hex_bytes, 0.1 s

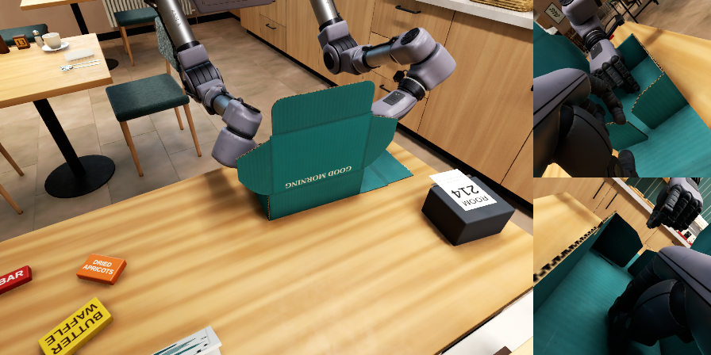R 61 549 611, 31 95 6, 90 -31 31, 0, tips 16 45 123, 21 53 126, 5 50 125, -11 40 62, -27 38 56. L 244 479 676, -16 97 -17, 90 21 38, 17, tips 15 -24 108, 23 -67 109, 5 -44 73, -11 -40 65, -27 -38 58. Base. Camera 567, -3 66 75, 100 4 0

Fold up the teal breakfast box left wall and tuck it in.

800800800800800800FFF80D8587BC7FB7D37DD8007D17DB7FF8027EA8008008008089268177E77ED82ED6E800800800800800800800800800800800800800800800800800800
